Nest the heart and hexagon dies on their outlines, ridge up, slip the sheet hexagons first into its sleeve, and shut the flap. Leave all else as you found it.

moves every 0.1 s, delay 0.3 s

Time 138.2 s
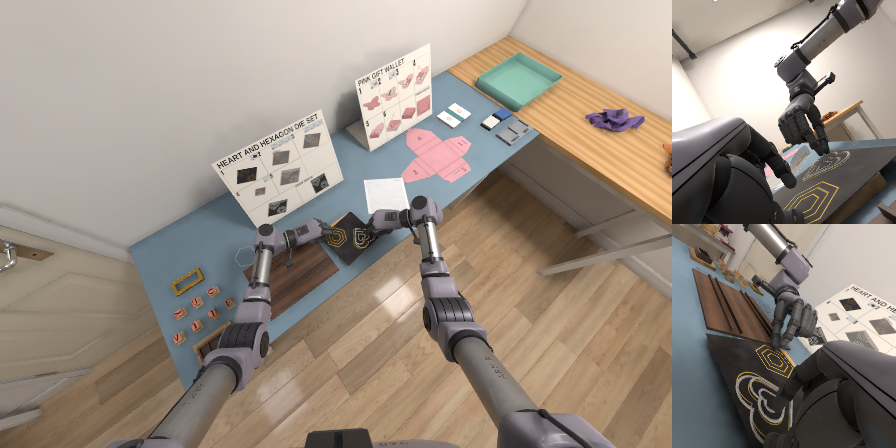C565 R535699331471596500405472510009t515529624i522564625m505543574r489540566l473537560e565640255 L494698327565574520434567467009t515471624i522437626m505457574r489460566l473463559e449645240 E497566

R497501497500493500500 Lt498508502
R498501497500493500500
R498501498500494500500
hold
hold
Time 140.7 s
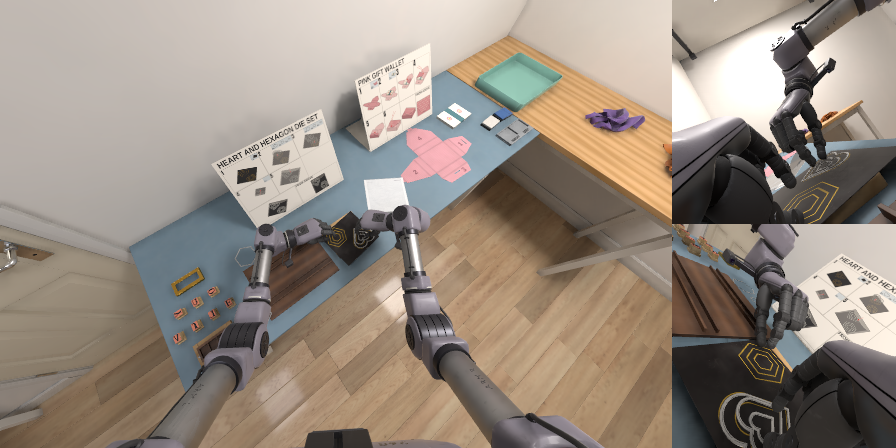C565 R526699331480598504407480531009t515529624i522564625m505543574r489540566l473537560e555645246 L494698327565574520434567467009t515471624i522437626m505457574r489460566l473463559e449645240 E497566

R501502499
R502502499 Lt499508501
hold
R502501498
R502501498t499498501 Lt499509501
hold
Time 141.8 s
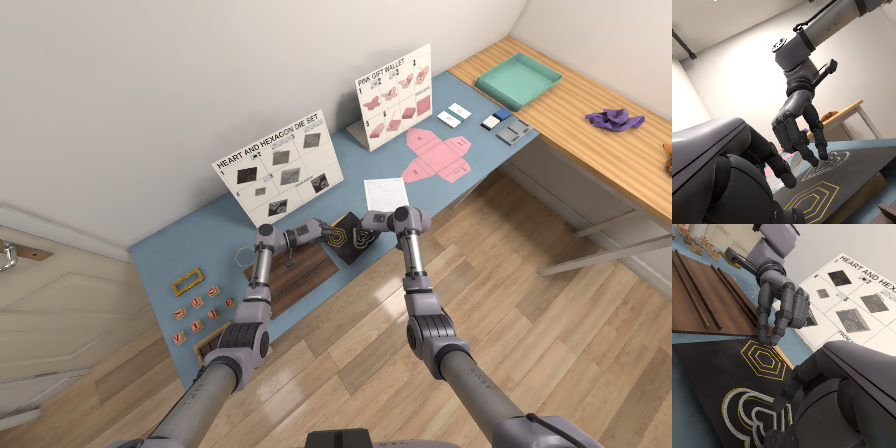C565 R527699331480598504407480531007t515532624i522564625m505543574r489540566l473537560e556645245 L494698327565574520434567467009t515471624i522437626m505457574r489460566l473463559e449645240 E497566

Rt499495501
Rt499494501 Lt499508501
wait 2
R502501499t499494500
hold
R503502498
Rt499496501
R502501499
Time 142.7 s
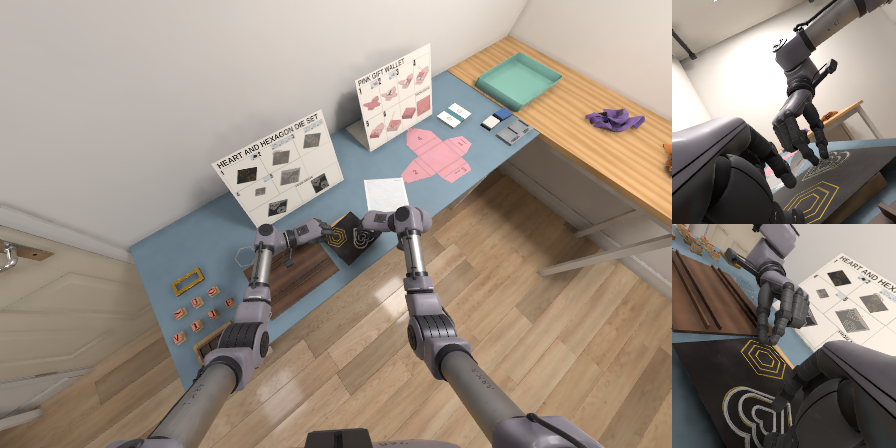C565 R528699331480598504407480531010t515529624i522564625m505543574r489540566l473537560e557645245 L494698327565574520434567467009t515471624i522437626m505457574r489460566l473463559e449645240 E497566

R501501499
Lt499507501
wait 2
R500501499t500496501
R499501500
R499497500
R499494499500499500500t500497501
R496494497500494502500
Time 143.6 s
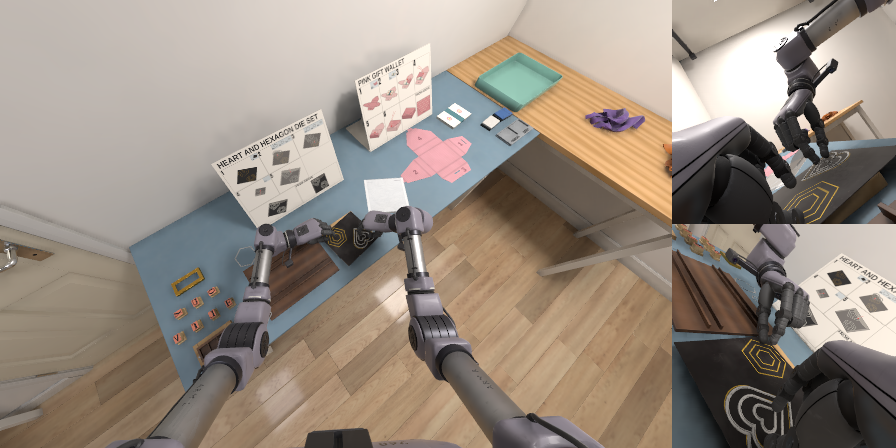C565 R528699331480598504407480531010t514529624i522564625m505543574r489540566l473537560e557646245 L494698327565574520434567467009t515471624i522437626m505457574r489460566l473463559e449645240 E497566

R493496495500488504500t500503499
R492497493499484505500
R492498492499483505500
R492499493499483505500t500501500
R492499494499484505500
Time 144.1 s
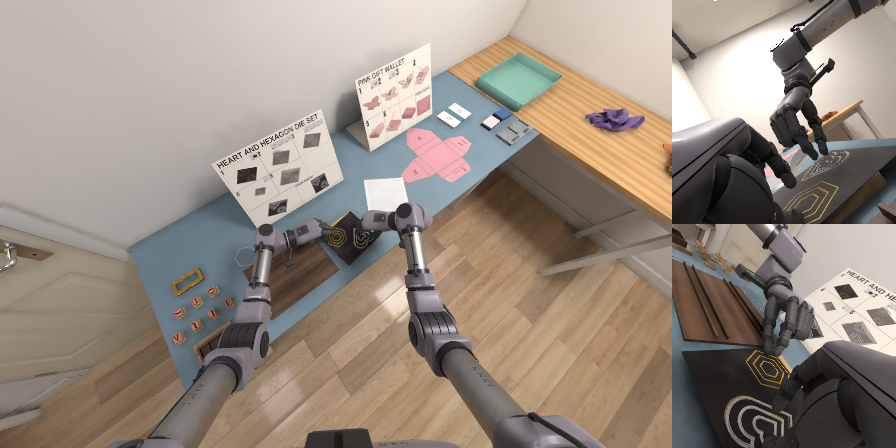C565 R526697329477597501405477520012t515527625i522564625m505543574r489540566l473537560e557645247 L494698327565574521434567467009t515471624i522437626m505457574r489460566l473463559e449645240 E497566

R491498493499484504500 Lt499507502
R491498493499484504500
R491499493499483505500
R491499493499483505500 Lt499507501
R491499493499483505500
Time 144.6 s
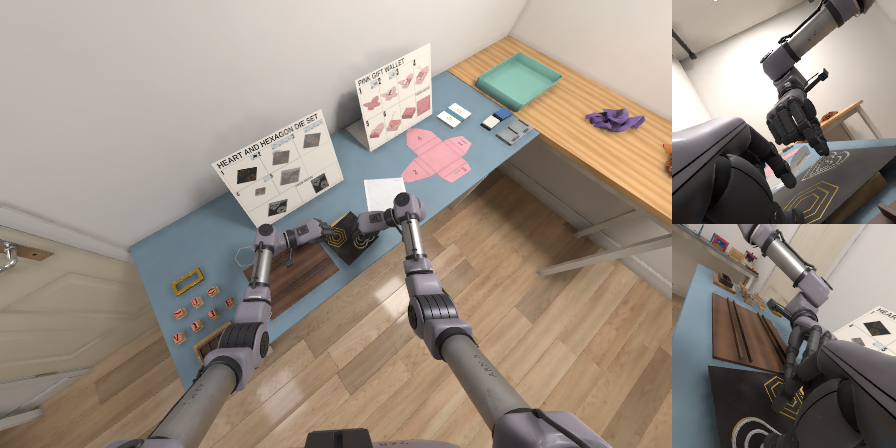C565 R521696325470595492405469491010t515529624i522564625m505543574r489540566l473537560e556640256 L494698327564574521434567467009t515470624i522437626m505457574r489460566l473463559e449645240 E497566

R492499494499485504500
R495501496499491502500
R498504498
R500506498500499500500
R501505499 Lt499508501
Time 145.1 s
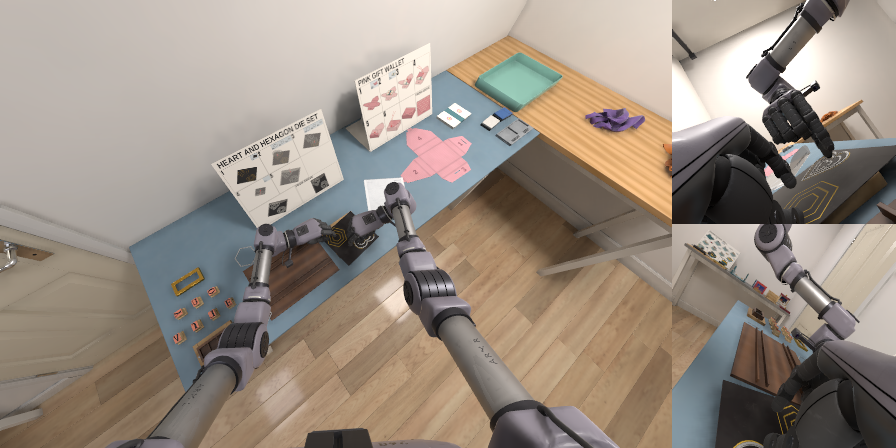C565 R517695322466592481415461466010t515529624i522564625m505543574r489540566l473537560e553630268 L494698327564574520434567467008t515470624i522437626m505457574r489460566l473463559e449645240 E497566

R500503500
R500503500
R500503500
R500503500
R500502500
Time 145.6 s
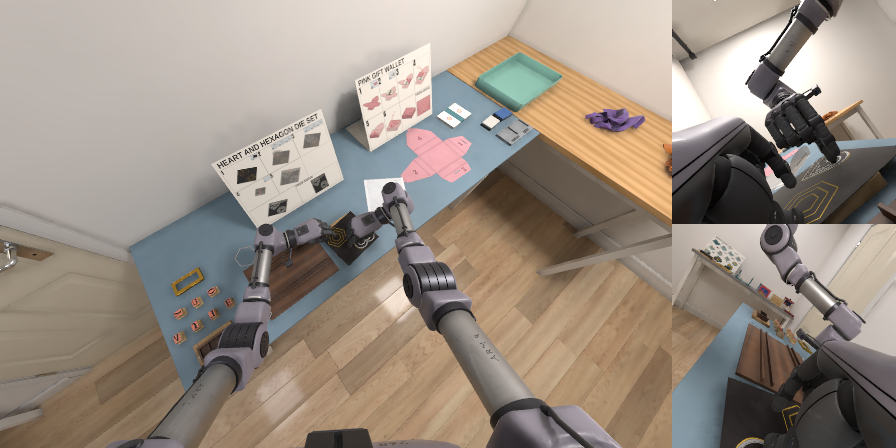C565 R516698321466592481415461464010t515529624i522564625m505543574r489540566l473537560e552627272 L494698327564574520434567467009t515470624i522437626m505457574r489460566l473463559e449645240 E497566

R499501499
R498501498
hold
hold
R499501498t500499500
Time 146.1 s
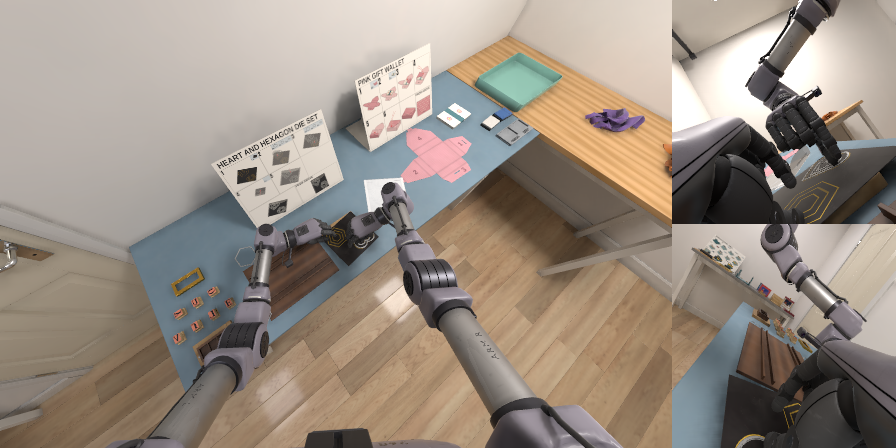C565 R516698321466592481415461464009t515530624i522564625m505543574r489540566l473537560e552625273 L494698327565574520434567467009t515471624i522437626m505457574r489460566l473463559e449645240 E497566

R498501498
hold
R498501498
hold
hold
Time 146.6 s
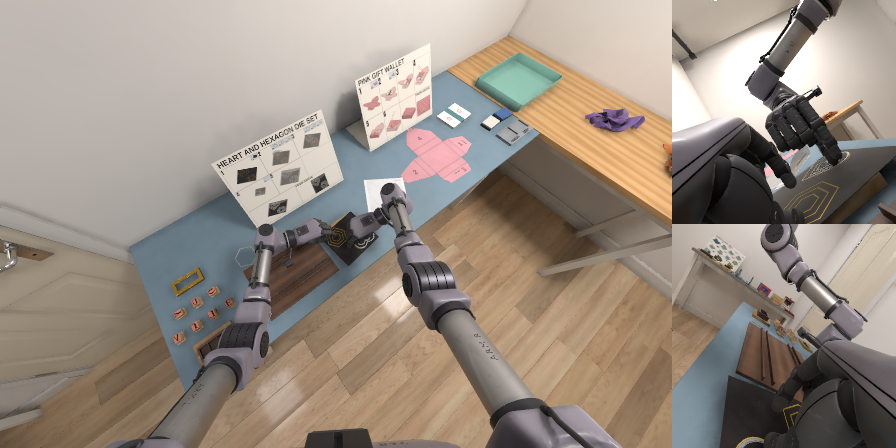C565 R516698321466592481415461464009t515529624i522564625m505543574r489540566l473537560e551626272 L494698327565574520434567467009t515471624i522437626m505457574r489460566l473463559e449645240 E497566

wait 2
R500501499t500499501
R501500500 L500502499t499507501
R501496500 L500499499
R501492500 L500495499
R500486499 L500488499
R501483501500501499500t500501499 L500481499
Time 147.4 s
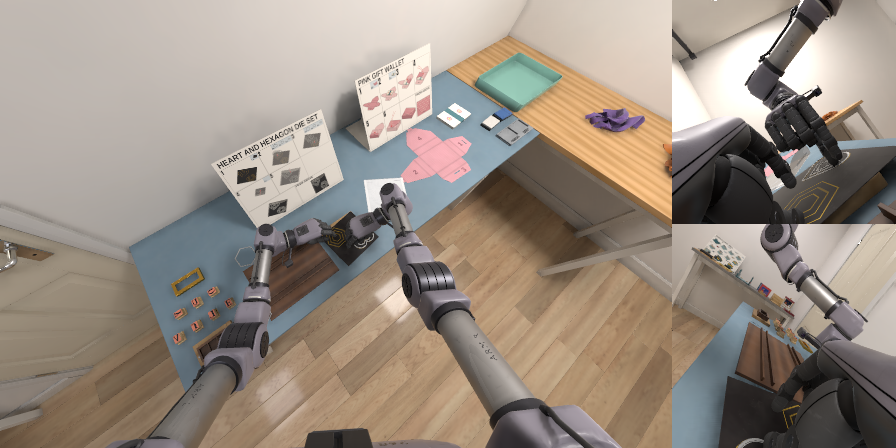C565 R515698321466592481415461464009t515530625i522564625m505543574r489540566l473537560e551626272 L494698327565574520434567467009t515471624i522437626m505457574r489460566l473463559e449645240 E497566

R506485507501506496500 L497480495t501496500
R511487513502512493500 L493483490t501494499
R514488516503516492500 L490486487
R513488516503516491500 L489487487
R513489517503516491500 L490487488
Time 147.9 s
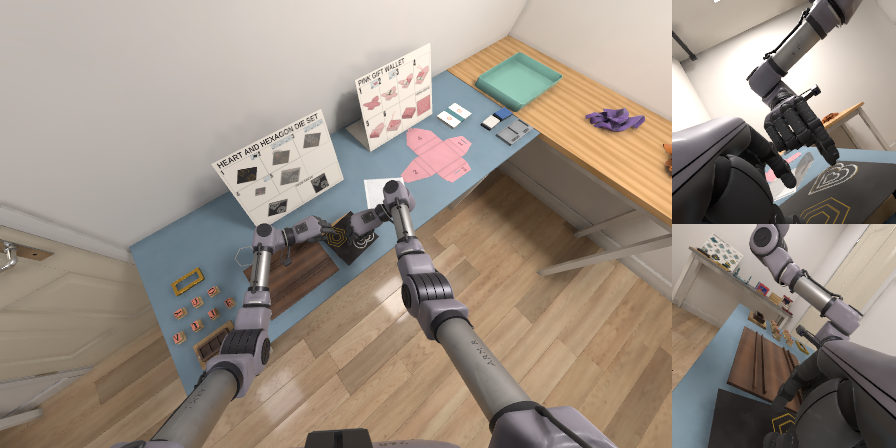C565 R517692322467593482413463467009t515530624i522564625m505543574r489540566l473537560e552632266 L494691326564574520434567467015t514476625i522437626m505457574r489460566l473463559e450647235 E497566

R513489517503515492500 L491487489
R509494510502509495500 L495492493
L498497497
hold
R499499500
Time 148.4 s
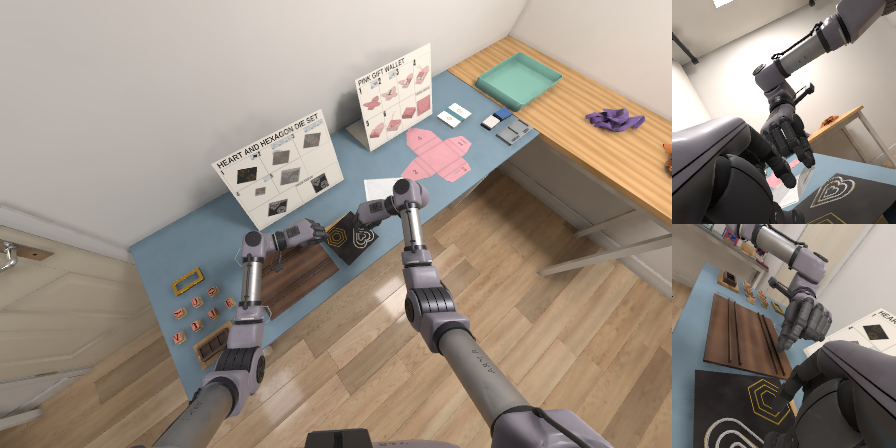C565 R524686331479598495403479492009t515530624i522564625m505543574r489540566l473537560e555637260 L488684320564574521434567467010t515471624i522437626m505457574r489460566l473463559e447650226 E497566

hold
R499501499500501501500 L500501501
R496506497500504504500 L504506506
R493510493500508507500 L508512510
R491512491500510508500 L510515513
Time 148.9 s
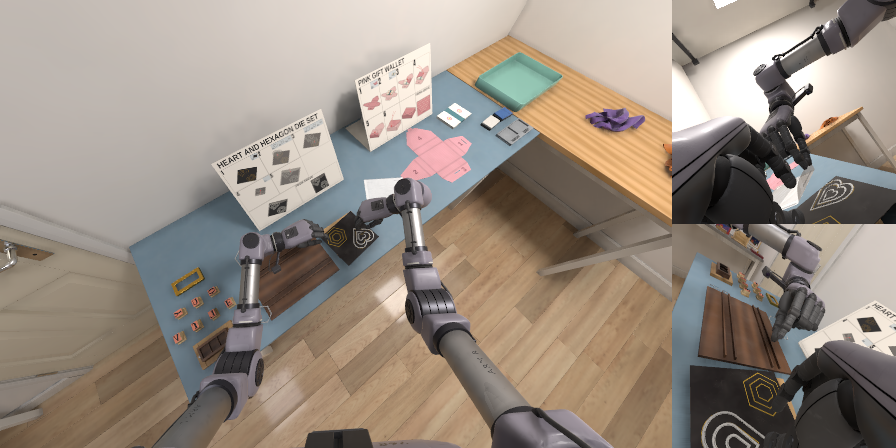C565 R525685332481598496402481494009t515530624i522564625m505543574r489540566l473537560e555638259 L488683319564574520434567467010t515471624i522437626m505457574r489460566l473463559e446650225 E497566

R490513490500511509500 L510516513500500499500
R489513490500511510500 L510515514
R491513491500510509500 L509514512
R494514495500506506500 L506516507
R497515498 L502517503
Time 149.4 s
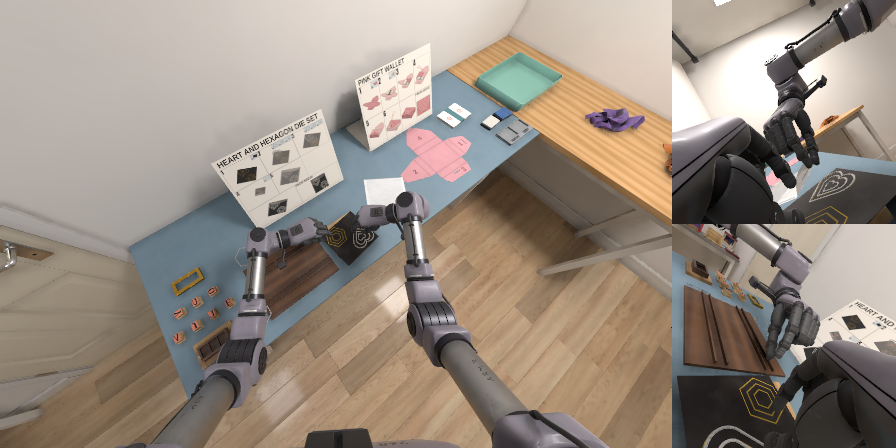C565 R521690329470595499405470508009t515530624i522564625m505543574r489540566l473537560e556643251 L491689324565573520434568467010t515471624i522437626m505457574r489460566l473463559e448648232 E497566

R500512500 L500513501
R501509500 L499507501
R500506500 L500505500
R500504500 L500505499
R500503500 L500503500
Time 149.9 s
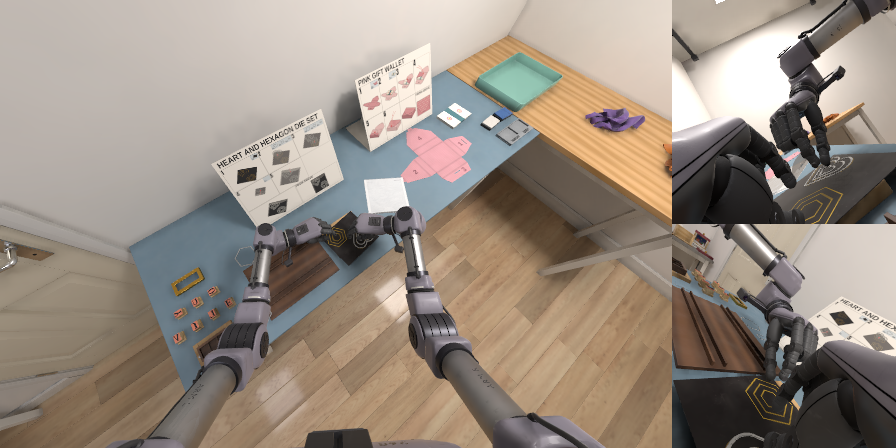C565 R518696327461592502409461516009t515530624i522564625m505543574r489540566l473537560e557645246 L494697328566573520435568467010t515471624i522437626m505457574r489460566l473463559e449645240 E497566

R500502500
R499501500
R498501500 Lt499502501
R497501500t500499501 Lt499503501
hold
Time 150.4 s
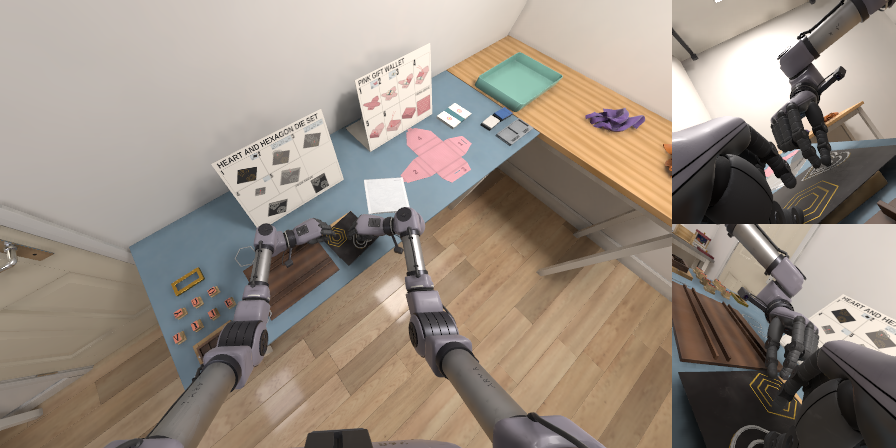C565 R518699327461592502409462516009t515530624i522564625m505543574r489540566l473537560e557645247 L494698328565573520434568467007t515469624i522437626m505457574r489460566l473463559e448644241 E497566

Lt499504501
R498501499t500498500
Lt499505501
hold
hold
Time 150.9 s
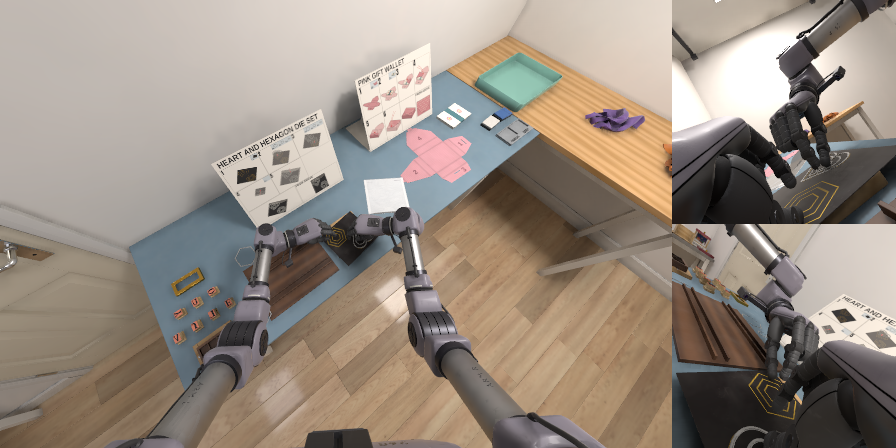C565 R517698327462592502409462516008t515530624i522564625m505543574r489540566l473537560e557645247 L494698328565573520434568467007t515469624i522437626m505457574r489460566l473463559e448644241 E497566

R500501499 Lt499506501
R501501499t500498501
R501497499 L500498499
R501492499 L500494499t499506501
R500484500t500499500 L500487499t499505501
R502478502t500501499 L498479498t499500500
R511471509 L489472487t500497500
R520469516t500501500 L481470475t501496499
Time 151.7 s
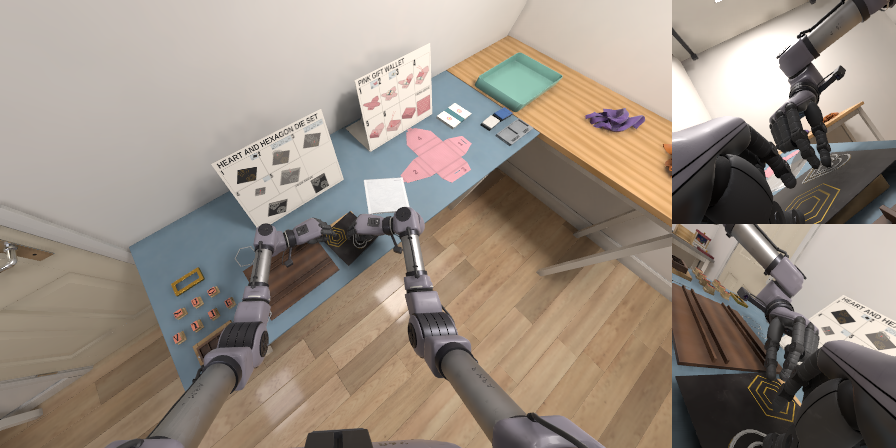C565 R517697327461592502409462516011t515528625i522564625m505543574r489540566l473537560e557645246 L494697327565573520434568467012t515473625i522437626m505457574r489460566l473463559e449645240 E497566

R517478513 L486479478
L495491491
hold
hold
hold
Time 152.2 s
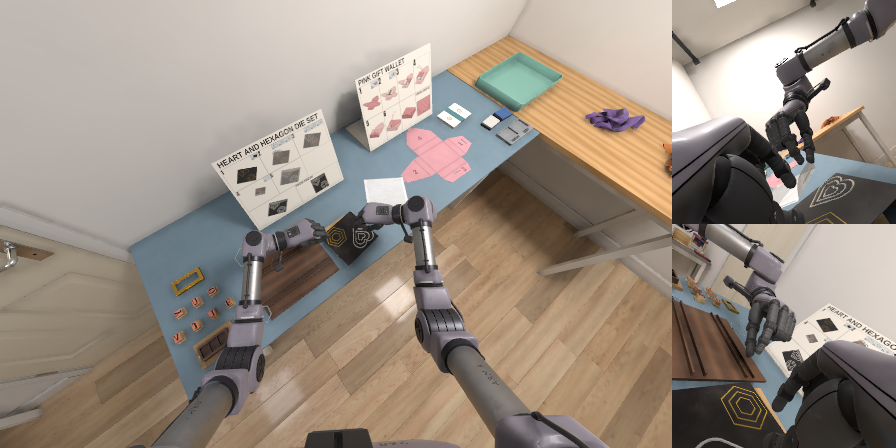C565 R523684331462592503409462516010t515529624i522564625m505543574r489540566l473537560e561644249 L489685320565573521434568467009t515471624i522437626m505457574r489460566l473463559e447650227 E497566

hold
Rt500499500i500502501m500500501
R500500500t500490502i501512503m500501510r500499505l500500501
Rt500478502i502523502m500513533r500502526l501497514
Rt500466499i503532499m500541547r499528550l499511538
Rt500472497i503526497m500554537r496557548l492543546
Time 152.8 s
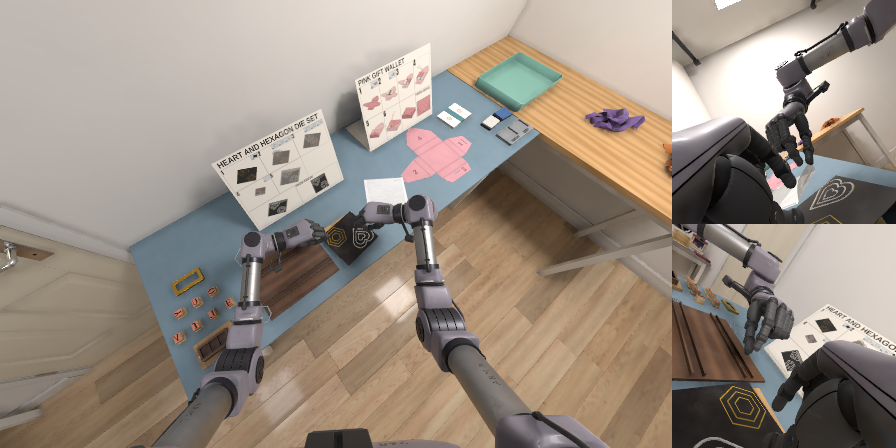C565 R523684331461592502409462516011t515529625i522565626m505543575r489540566l473537560e561644249 L489684320565573520434568467009t515471624i522437626m505457574r489460566l473463559e446650227 E497566

Rt500483497i502517496m500542515r495556526l487563526
Rt500491498i501508498r497538504l490548505
Rt500495499m500512499l495522495
Rr499508498l499506497
Rl499504498
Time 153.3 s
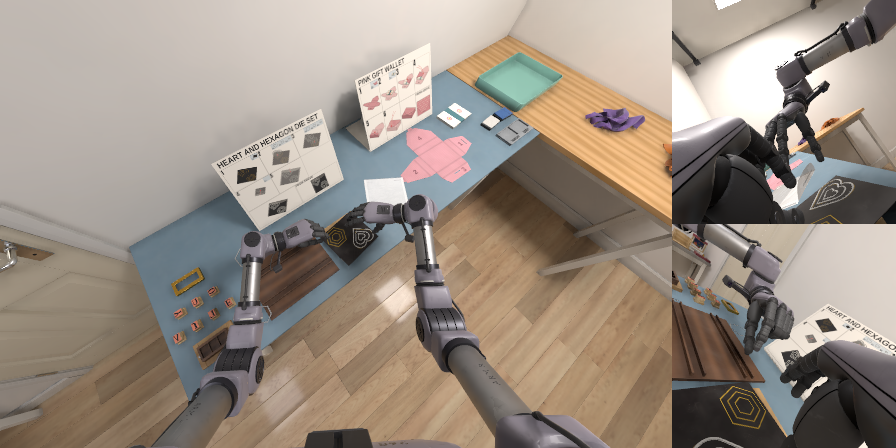C565 R523684331461592502409462516093t515492624i526603625m505597626r485595624l463587609e561643249 L489684320565573520434568467009t515471624i522437626m505457574r489460566l473463559e446650227 E497566

R503498502500504499500t500507501i499494501m500494500r500498500l500501500 L494497497500499502500
R510495506500511498500t500511501i499490501m500489500r501493500l501497502 L480490489498496506500
R516494509500518497500t500511501i499489501m500487501r501490500l501493503 L466486481497493509500
R519496511500521496500t500510500i499490500m500489500r501489500l502492504 L458486475496491511500
R519498512500521496500t500510500i499490500m500489500r501490500l502492503 L455488474495491512500
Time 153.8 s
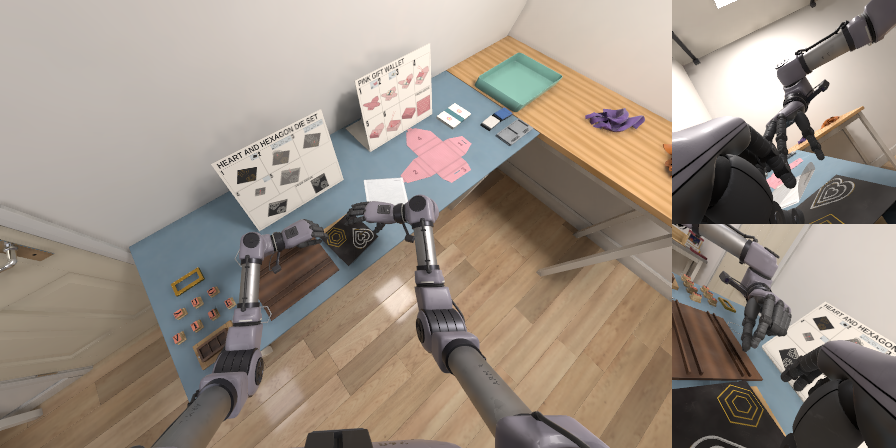C565 R524683332462593504410462520094t515492624i526601625m505602625r484604622l461600604e561644249 L487683319564574521433567466009t515471624i522437626m505457574r489460566l473463559e446650226 E497566

R519500513499521496500t500511500i499490500m500490500r501490500l501493502 L453489474494491513500
R519501512499522496500t500511500i499490500m500490500r501490500l502492501 L452490474493490513500
R519502512499522496500t500511500i499490500m500489500r501489500l502492500 L452491474493490512500
R518503512499521496500t500510500i499489500m500489500r501489500l502491500 L453492474493491512500
R518503514498521496500t500509500i499493500m500495500r501489500l502491500 L453493474493491512500
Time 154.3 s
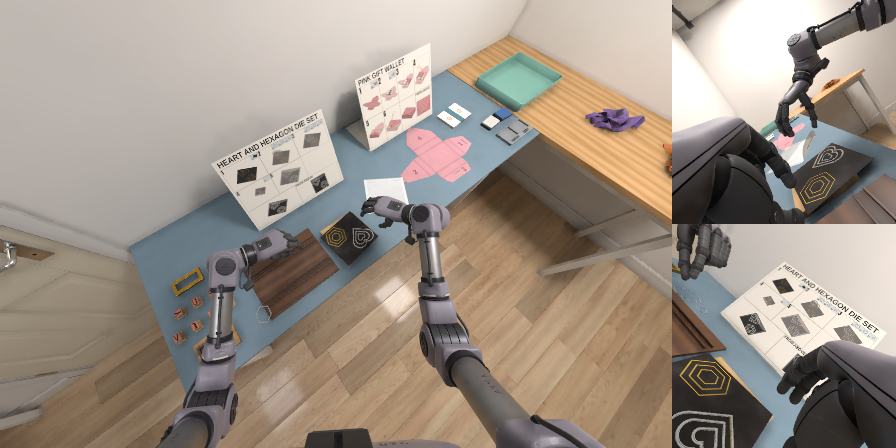C565 R534682339472595515421469552059t515509624i524584626m505583625r486587622l463587609e564647242 L463677306543588522428548450009t515471624i522437626m505457574r489460566l473463559e434652208 E497566

R518503514498522496500t500502500i500495500m500495500r500495500l501494500 L452493474492490512500
R518504513498522496500t500503500i500496500r500495500l501495500 L452494474492490511500
R518505513497522496500t500500499i500498500m500499500l501496500 L454495475492491511500
R519506514497522496500t500507499i500496499m500498499 L457497477492492510500
R519508515497521496500t500501500i500499500m500499500 L459499479492492509500
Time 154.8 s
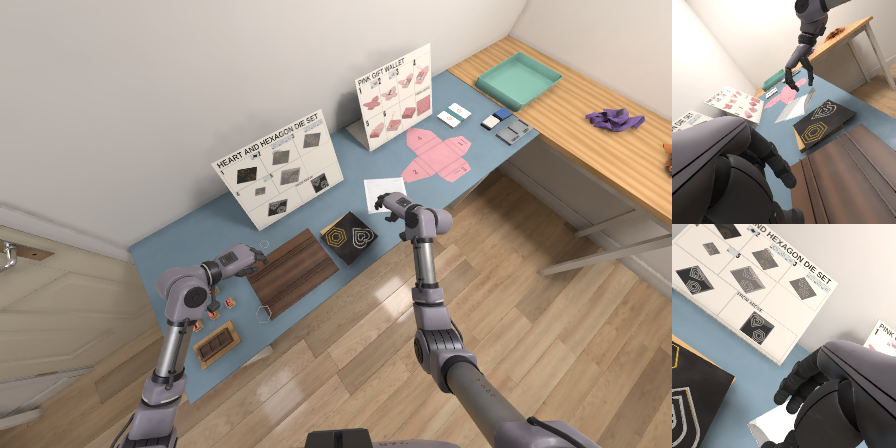C565 R544683346485597520445475580035t515521624i523571626m505571625r487572622l466574609e560648238 L438673292520597515431524432009t515471624i522437626m505457574r489460566l473463559e409644191 E497566

R518511514497521497500t500502500i500498500l500499500 L462503480492492508500
R514511512498517498500t500499500i500501500 L469504484493494507500
R507506507499509498500 L485502492
L496501498
R501500500t500500501
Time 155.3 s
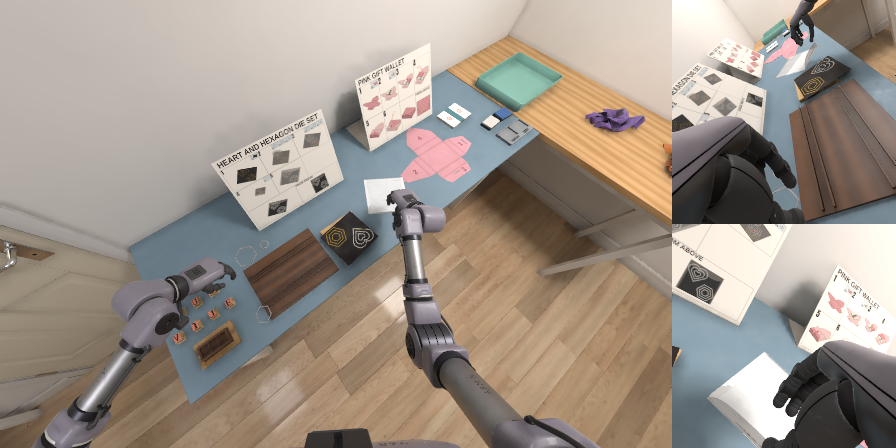C565 R554688353496598518478482596029t515525624i522568625m505569625r487570622l467571609e556647241 L416673280502600502440503420009t515471624i522437626m505457574r489460566l473463559e382619182 E497566

hold
hold
R500511499506500501500
R500520498511500501500
R501523497
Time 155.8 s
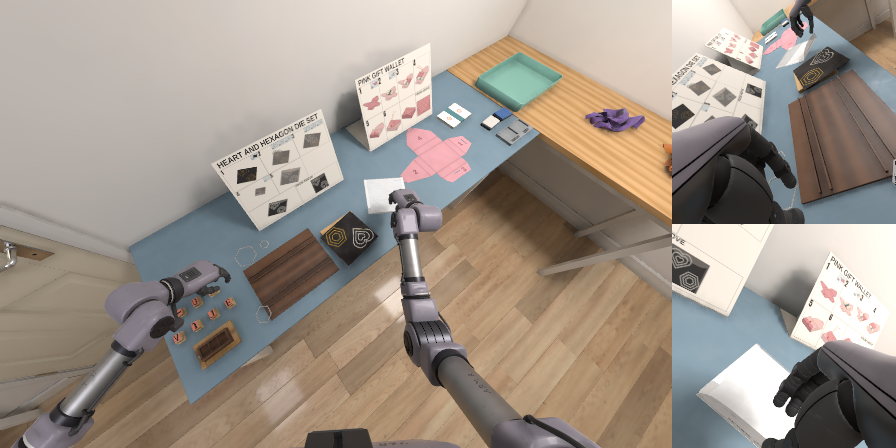C565 R555689354499599517482483597030t515524625i522569625m505569625r487570622l467570609e554647242 L413673278500600500440500420009t515471624i522437626m505457574r489460566l473463559e377613182 E497566

R500517501504500500500
R500515504
R500514502
R500510500
hold
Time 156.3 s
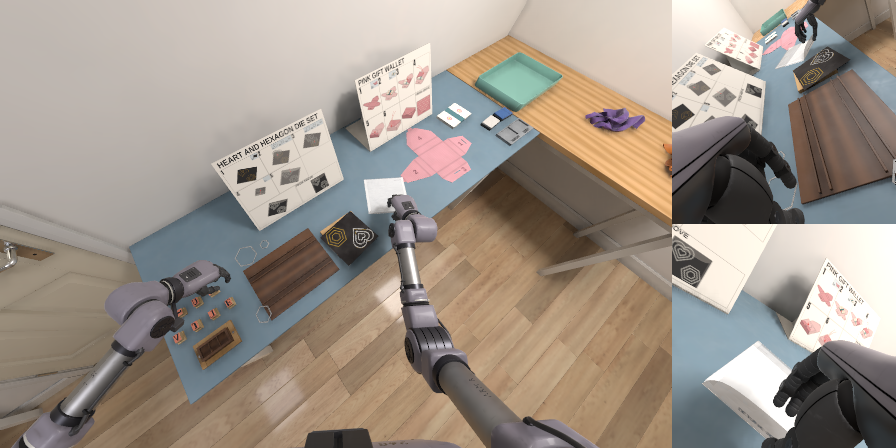C565 R555697354498596528482472594029t515525625i522569625m505569625r487570622l467570609e555648239 L413673279500600500440501420009t515471624i522437626m505457574r489460566l473463559e377613182 E497566

hold
Rt500503500i500499500m500498500r500498500l500498500
Rt500506500i500496500m500495500r500495500l501495500
Rt500506500m500495500
Rt500506500i500496500m500495500r500495500l501495500
Rt500506500i500496500m500495500r500495500l501495500
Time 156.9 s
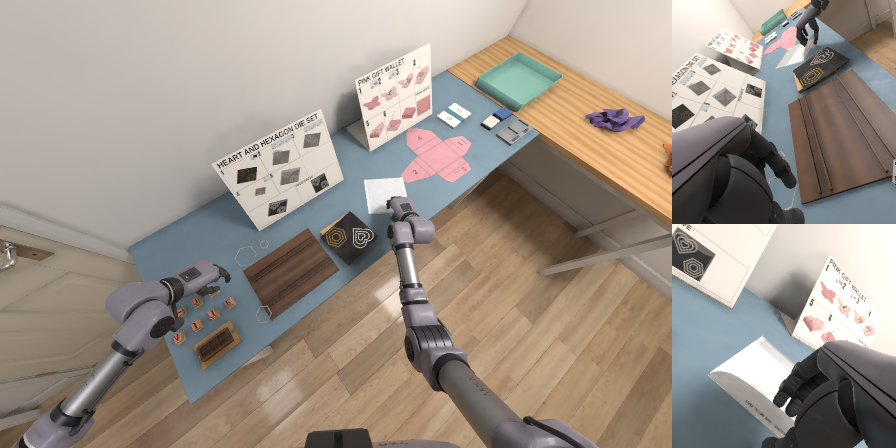C565 R555700355498596528482472594027t515526625i522568625m505568625r487568622l467569609e555648240 L413673278500600500440500420009t515471624i522437626m505457574r489460566l473463559e377613182 E497566

Rt500505500i500496500m500495500r500495500l501495500
Rt500506500i500496500m500494500r500495500l501495500
Rt500506500i500495500m500494500r500495500l501495500
Rt500506500i500495500m500494500r500495500l501495500
Rt500505499i500495500m500494499r500495500l501495500
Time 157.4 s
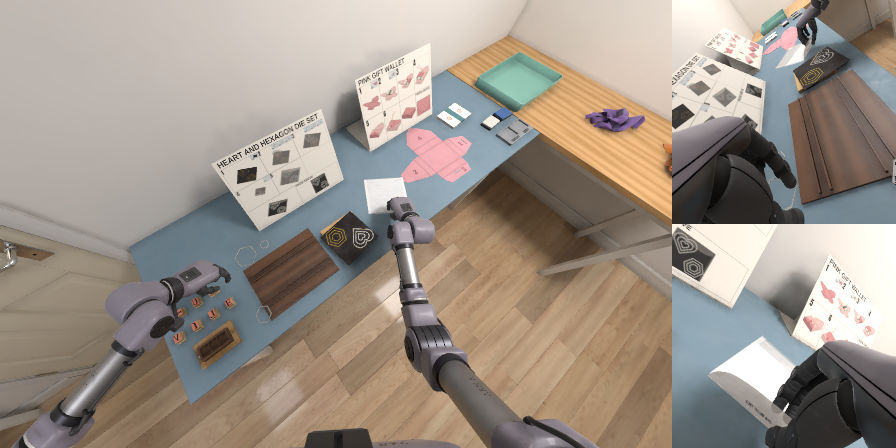C565 R555700355498596528482472594010t515535625i522562625m505559626r488560622l469561609e555648239 L413673278500600500440500420009t515471624i522437626m505457574r489460566l473463559e377613182 E497566

Ri500495500r500495500l501495500
Rt500501499i500495500m500499499r500496500
Rt500502500i500498500m500499500r500497500l501497500
Rt501509497i500497498m500498499r500496500l501497500
Rt502516494i500494497m500496498
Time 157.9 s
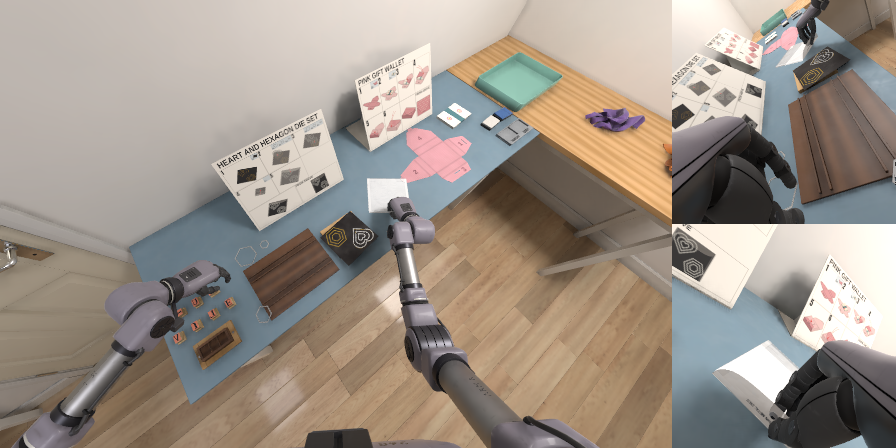C565 R555700355498596528482472594000t515541625i521555626m505552625r489553622l471553609e555648239 L413673278500600500440500420009t515471624i522437626m505457574r489460566l473463559e377613182 E497566

Rt502518492i499492496m500495497
R499500502500499500500t502516493r500497498
R498500506500497500500i499491497r500496498
R498499509500495500500
R498499511500492500500i499490496r500498499
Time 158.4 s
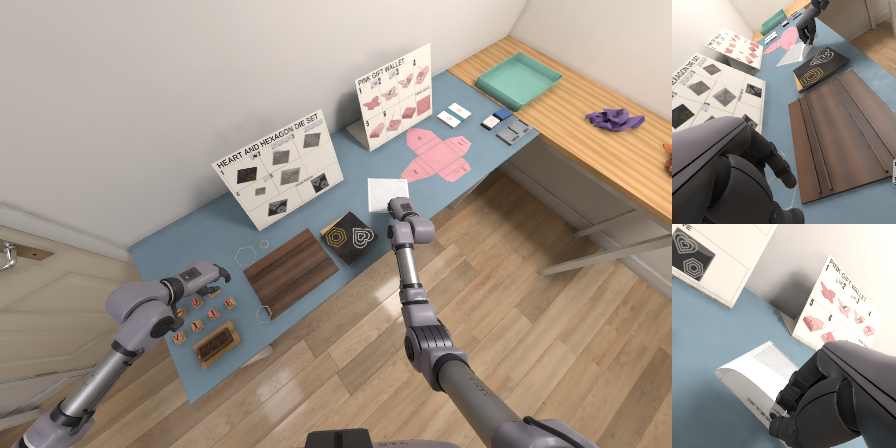C565 R555700355498596528482472594000t515543624i521555625m505552625r489549622l471550609e555648239 L413673278500600500440500420009t515471624i522437626m505457574r489460566l473463559e377613182 E497566

R499500512499490500500
R499500515500488500500
R498500516500487501500
R498500517500487501500
R498500516500488500500
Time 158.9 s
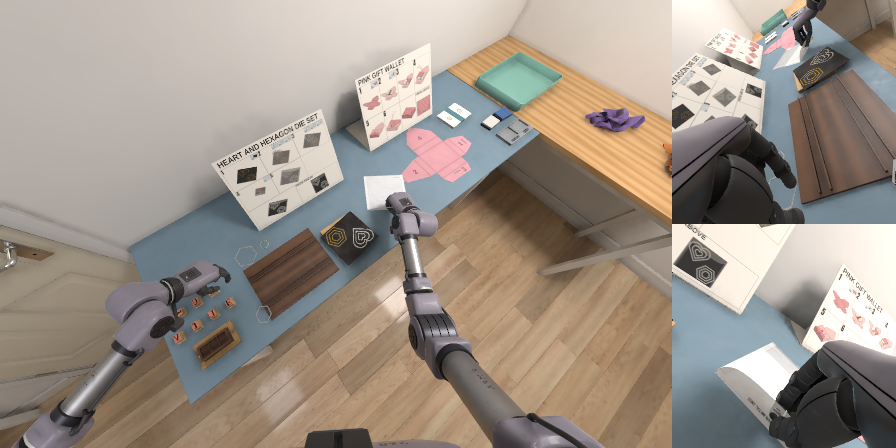C565 R554700360495596527470473591000t515543624i521555625m505552625r489548621l471550609e557645246 L413673278500600500440500420009t515471624i522437626m505457574r489460566l473463559e377613182 E497566

R499500514500489500500
R499499511500491500500
R499499508500494500500
R500500503503497502500
R502502498508498504500
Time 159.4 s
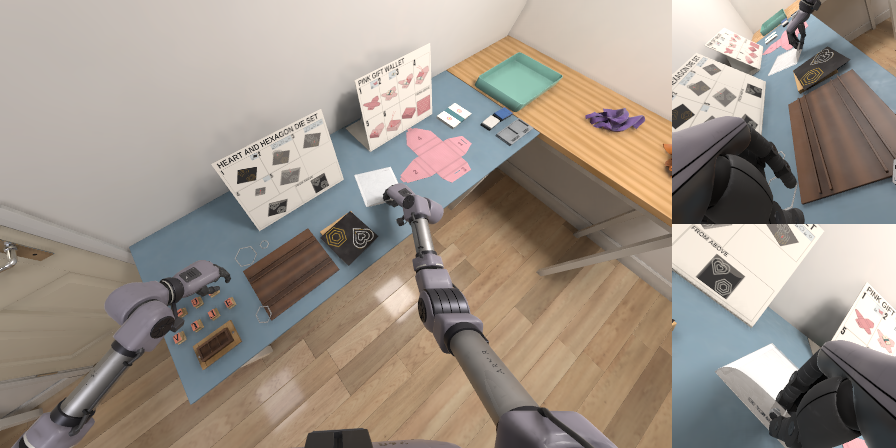C565 R553700368488596525450472582000t515543624i521555625m505552625r489548621l471550609e562637259 L413673278500600500440500420009t515471624i522437626m505457574r489460566l473463559e377613182 E497566

R504503494511499506500
R505503493512500507500t501515495i499491497m500496499
R504502495510500506500t500507498i500496499m500498500r500499500
Rt500500499i500500499m500500499r500499500
Rt500500499i500500499m500501499r500501500l500501500 L500500500
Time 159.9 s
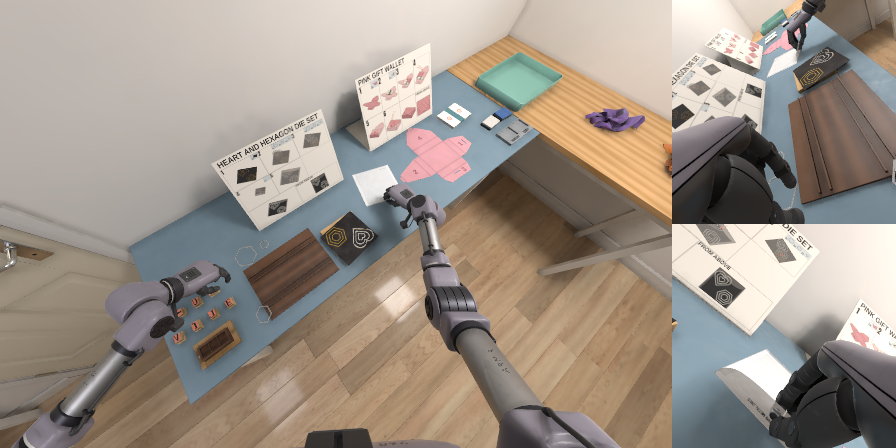C565 R553700369481592535449460576000t515543624i521555625m505552625r489548621l471550609e566636261 L413673278500600500440500420009t515471624i522437626m505457574r489460566l473463559e377613182 E497566

Rt500500499i500501500
Rt501500500i500501500m500501500r500502500l500502500
Rt500499500i500502500m500502500r500502500l499502500
Rt500494500i501505500m500506500r499506500l499505500
Rt500490500i501508500m500509500r499511500l497514501
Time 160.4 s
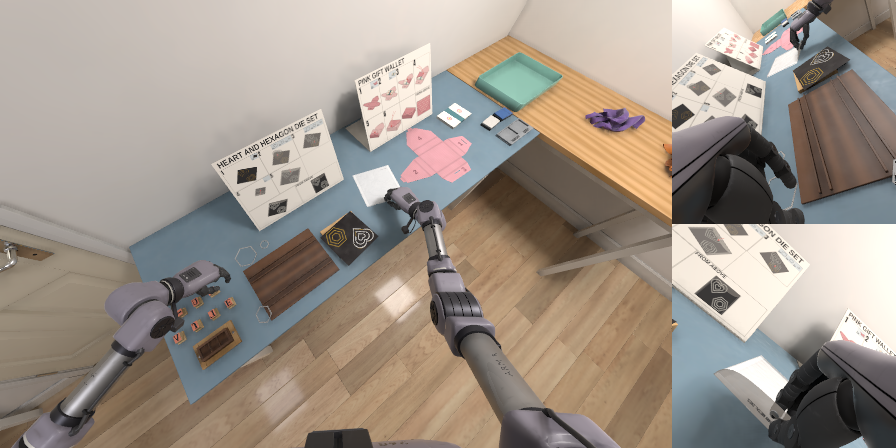C565 R554701368478588541450453573000t515541624i521556625m505553624r489549622l471550609e569638258 L413673278500600500440500420009t515471624i522437626m505457574r489460566l473463559e377613182 E497566

Rt500488501i501510501m500511501r499515500l497516500
Rt500489501i501509501m500511501r499509500l498510500
Ri500505500r499509500l499506499
Rl499504500
hold
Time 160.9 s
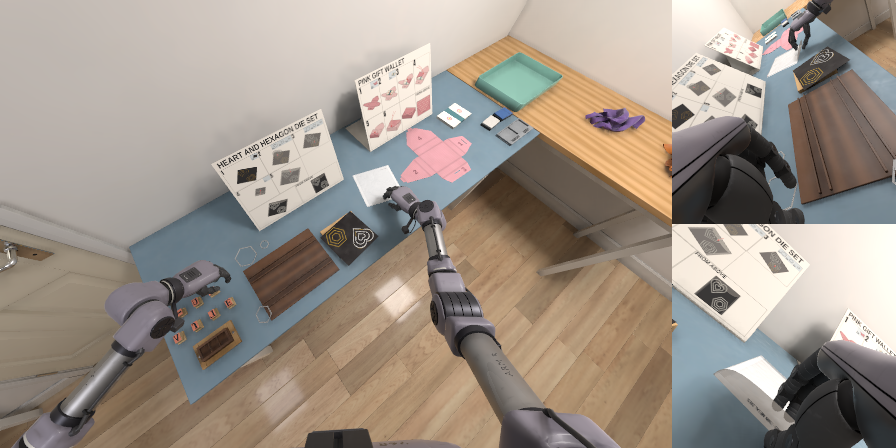C565 R554701368478588541450453573021t516530624i522566626m505564625r488563622l468566610e569638258 L413673278500600500440500420009t515471624i522437626m505457574r489460566l473463559e377613182 E497566

Rl500501500
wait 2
R502491495
R505476489
R506464487
R504457493
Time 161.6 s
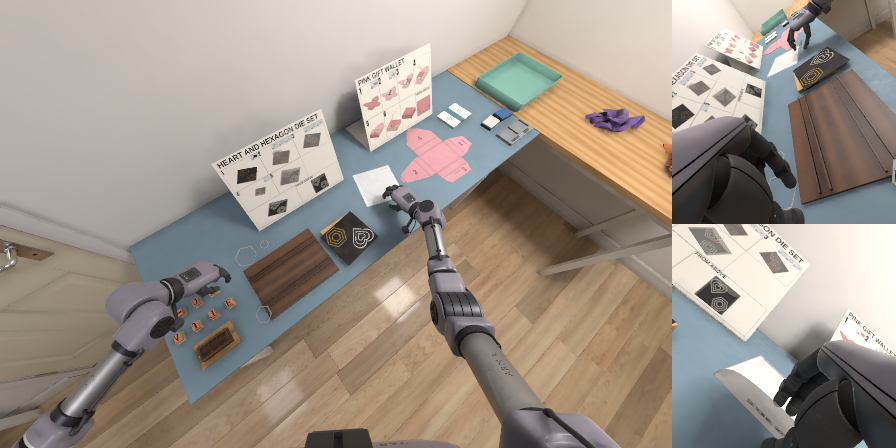C565 R554701368478588541450453573030t515524625i522569625m505570625r487570622l467570609e569638258 L413673278500600500440500420009t515471624i522437626m505457574r489460566l473463559e377613182 E497566

R501464499
R500483501
hold
hold
hold
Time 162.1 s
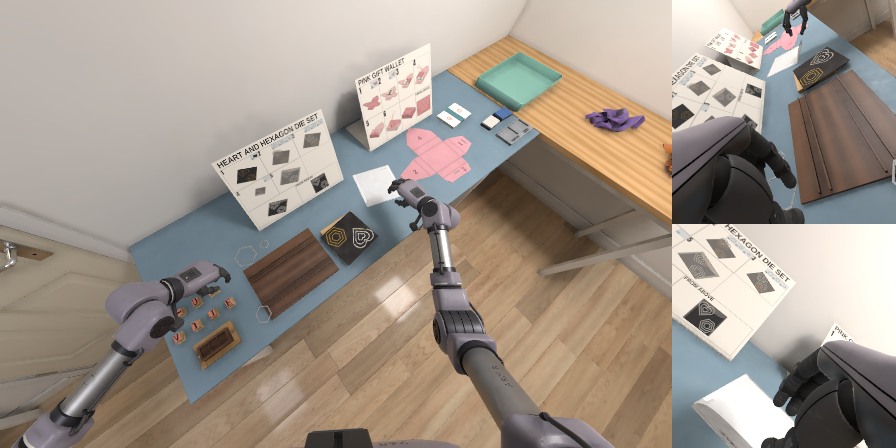C565 R556684364478588541450453573030t515524625i522569625m505570625r487570622l467570609e571643248 L413673279500600500440500420009t515471624i522437626m505457574r489460566l473463559e377613182 E497566

hold
B500499500
B499492500
B497480500
B495467500
B494455500
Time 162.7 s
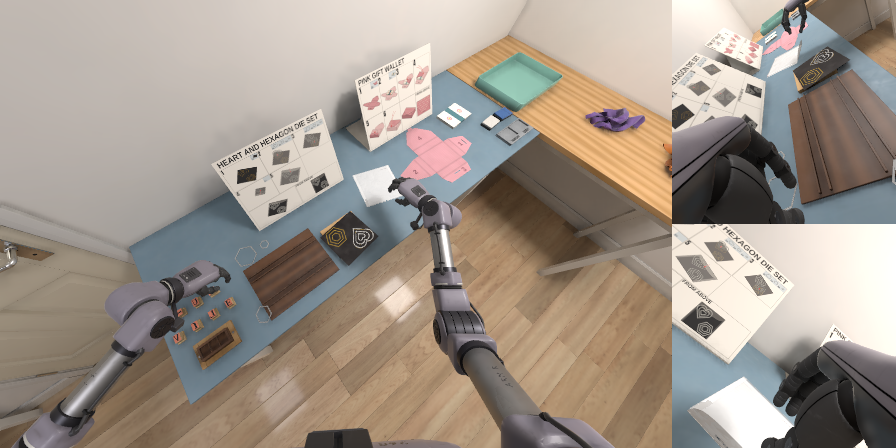C565 R556683364478588541450453573030t515524625i522569625m505570625r487570622l467570609e571643248 L413673278500600500440500420009t515471624i522437626m505457574r489460566l473463559e377613182 E497566

B493445499
B492438499
B492436499
B491435500
B491438500
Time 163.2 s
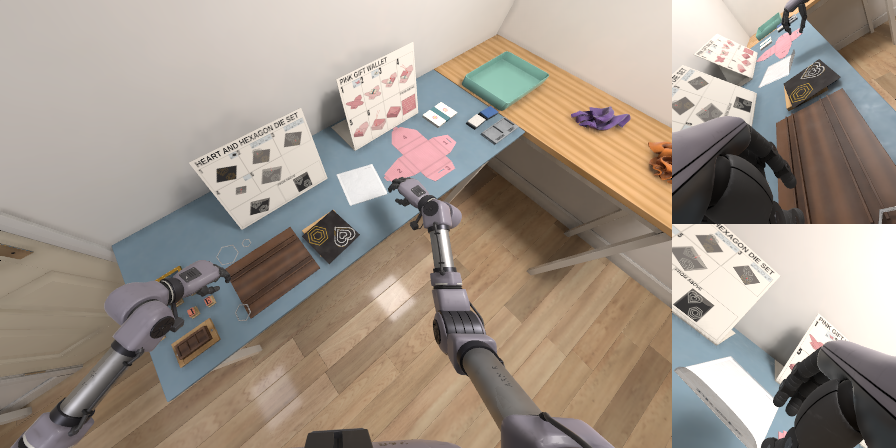C567 R561686359478588541451453573030t515524625i522569625m505570625r487570622l467570609e573646243 L418676274500600500440501420009t515471624i522437626m505457574r489460566l473463559e379616178 E497566

B492443500
B494451499
B495461499
B496473500
B498487500
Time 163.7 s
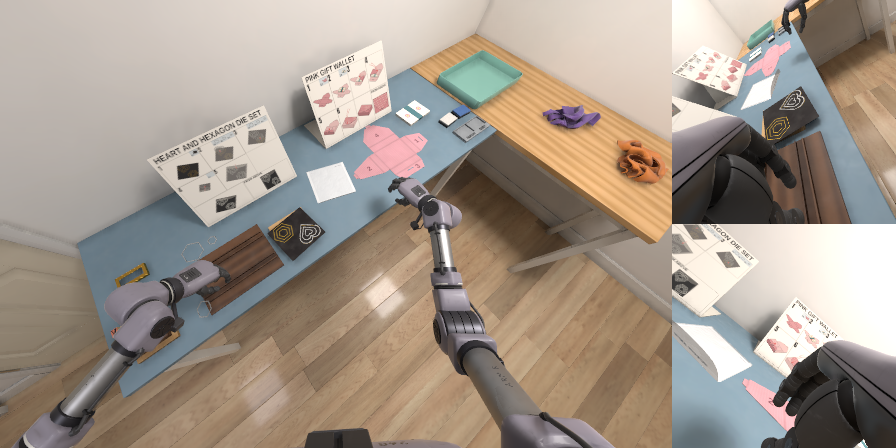C566 R564682365478588541451453574030t515524625i522569625m505570625r487570622l467570609e575643249 L420673280500600500440500420009t515471624i522437626m505457574r489460566l473463559e381613184 E497566

hold
hold
hold
hold
hold
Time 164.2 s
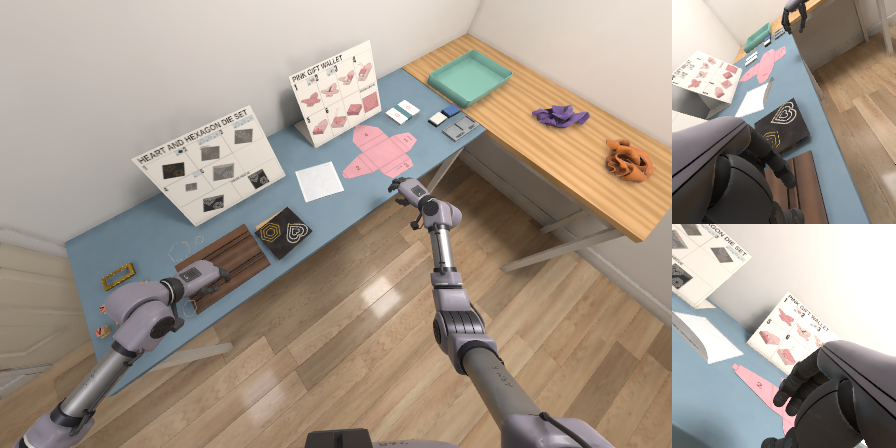C566 R556683364478588541451453573030t515524625i522569625m505570625r487570622l467570609e571643248 L413673280500600500440500420009t515471624i522437626m505457574r489460566l473463559e377613183 E497566

hold
hold
Lt500502501i500496501
Lt499512502i501485502
Lt500527502i503471502
Lt500535498i503466498
